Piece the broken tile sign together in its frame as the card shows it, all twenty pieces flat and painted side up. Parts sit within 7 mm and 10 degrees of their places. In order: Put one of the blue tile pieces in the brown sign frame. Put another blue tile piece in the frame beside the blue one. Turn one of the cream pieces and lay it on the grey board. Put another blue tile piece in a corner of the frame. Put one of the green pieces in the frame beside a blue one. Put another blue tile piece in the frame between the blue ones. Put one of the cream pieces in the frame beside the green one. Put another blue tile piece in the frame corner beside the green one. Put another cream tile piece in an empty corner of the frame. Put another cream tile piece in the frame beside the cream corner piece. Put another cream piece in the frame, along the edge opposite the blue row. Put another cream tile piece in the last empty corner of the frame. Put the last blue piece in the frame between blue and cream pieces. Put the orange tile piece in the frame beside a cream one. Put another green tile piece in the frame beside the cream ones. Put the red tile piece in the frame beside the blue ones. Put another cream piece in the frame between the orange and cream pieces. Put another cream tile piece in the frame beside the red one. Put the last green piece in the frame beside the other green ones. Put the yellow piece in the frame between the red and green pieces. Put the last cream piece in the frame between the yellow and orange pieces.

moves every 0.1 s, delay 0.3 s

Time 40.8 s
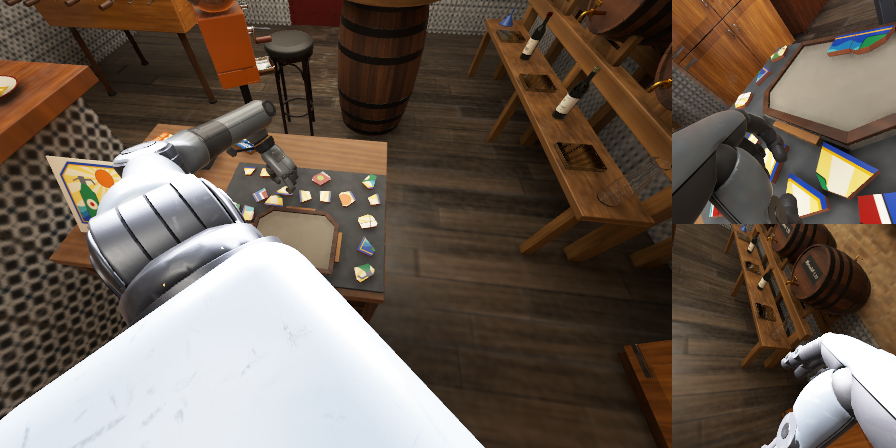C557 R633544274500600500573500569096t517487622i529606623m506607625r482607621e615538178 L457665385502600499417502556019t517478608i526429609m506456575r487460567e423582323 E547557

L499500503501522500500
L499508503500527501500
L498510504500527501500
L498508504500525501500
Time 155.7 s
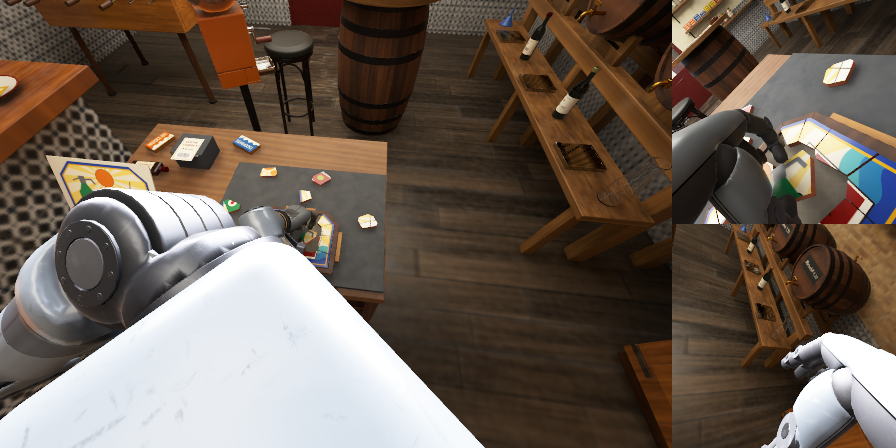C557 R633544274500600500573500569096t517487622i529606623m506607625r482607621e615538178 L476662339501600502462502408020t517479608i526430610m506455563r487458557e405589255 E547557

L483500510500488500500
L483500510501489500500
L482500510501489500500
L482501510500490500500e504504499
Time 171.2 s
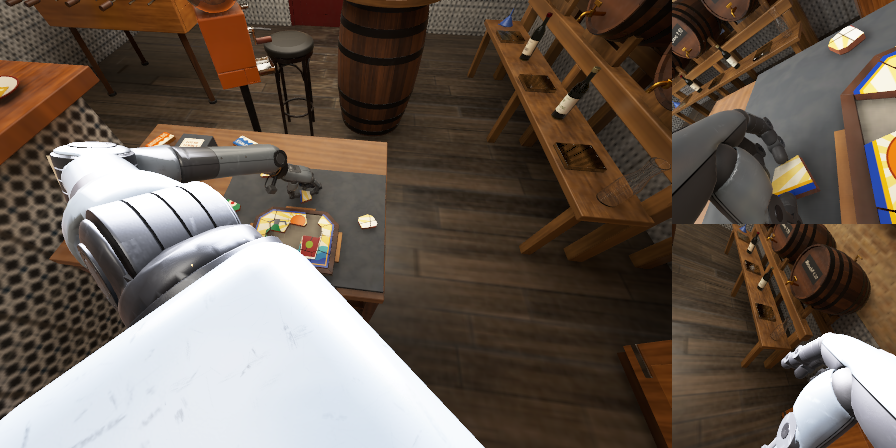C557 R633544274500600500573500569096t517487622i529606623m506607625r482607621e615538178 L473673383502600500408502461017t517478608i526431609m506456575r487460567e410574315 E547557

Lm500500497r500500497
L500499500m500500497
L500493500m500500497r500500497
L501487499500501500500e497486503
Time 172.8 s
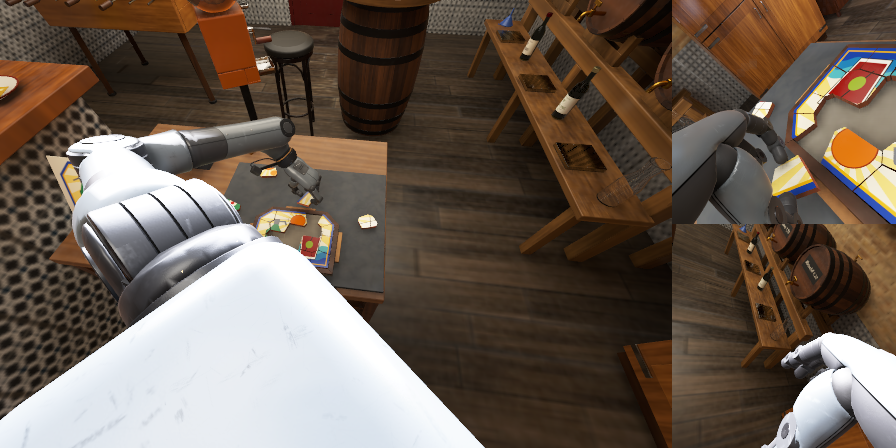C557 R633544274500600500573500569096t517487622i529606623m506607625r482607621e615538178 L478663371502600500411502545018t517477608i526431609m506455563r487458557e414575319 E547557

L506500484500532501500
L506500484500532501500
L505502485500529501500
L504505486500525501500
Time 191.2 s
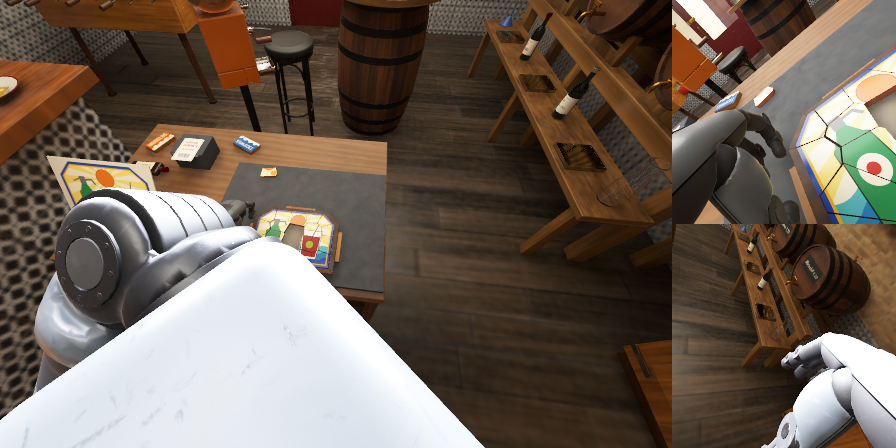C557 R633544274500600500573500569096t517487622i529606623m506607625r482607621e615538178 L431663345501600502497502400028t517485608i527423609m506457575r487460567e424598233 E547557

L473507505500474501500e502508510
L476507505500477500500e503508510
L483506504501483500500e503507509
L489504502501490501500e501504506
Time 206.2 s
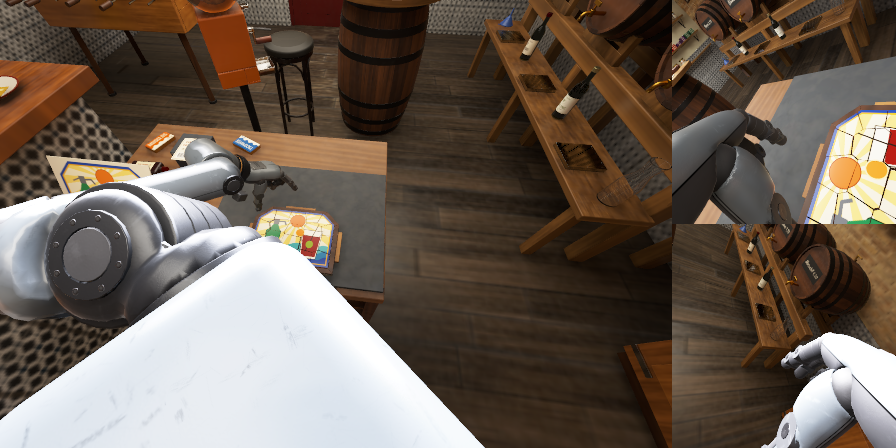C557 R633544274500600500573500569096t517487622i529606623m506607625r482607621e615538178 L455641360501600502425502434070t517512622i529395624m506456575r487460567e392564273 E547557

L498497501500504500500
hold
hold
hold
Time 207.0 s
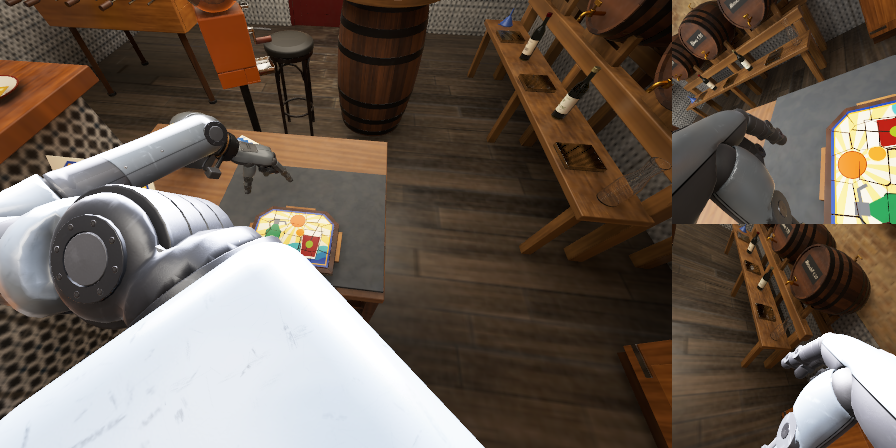C557 R633543274500600500573500569096t517487622i529606623m506607625r482607621e615538179 L452634364502600501411502455071t517513622i529395624m506456575r487460567e393567277 E547557

hold
hold
hold
hold
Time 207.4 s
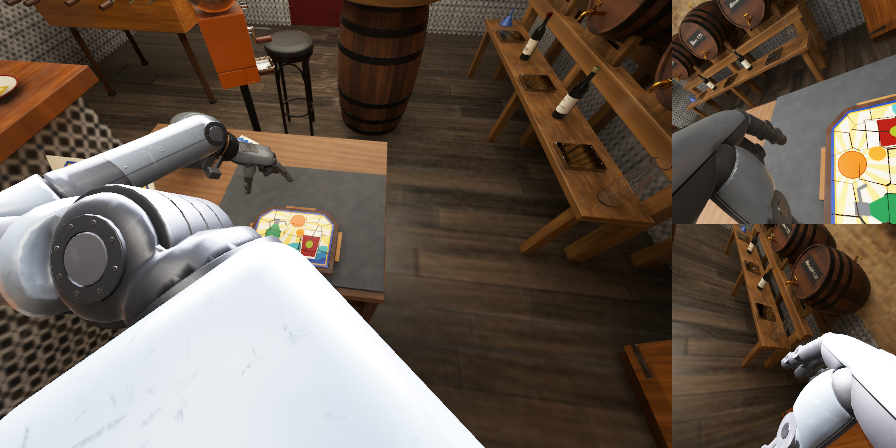C557 R633543274500600500573500569096t517487622i529606623m506607625r482607621e615538178 L452634364502600501411502455071t517513622i529395624m506456575r487460567e393567277 E547557

hold
hold
hold
hold
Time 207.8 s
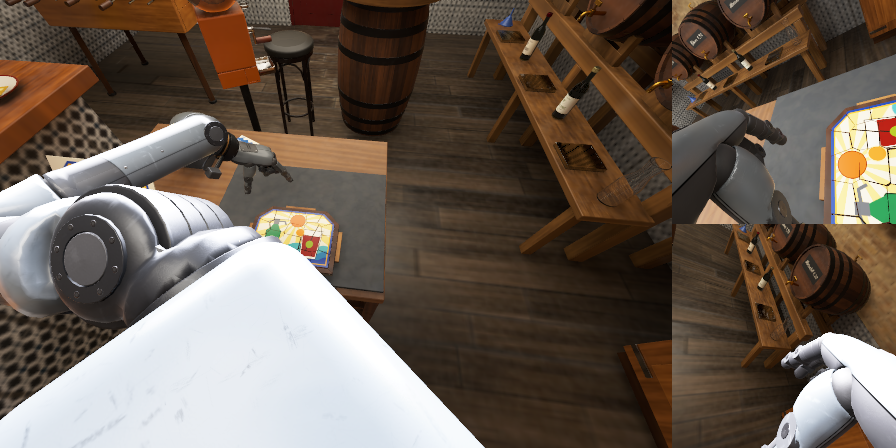C557 R633543274500600500573500569096t517487622i529606623m506607625r482607621e615538178 L452634364502600501411502455071t517513622i529395624m506456575r487460567e393567277 E547557

done
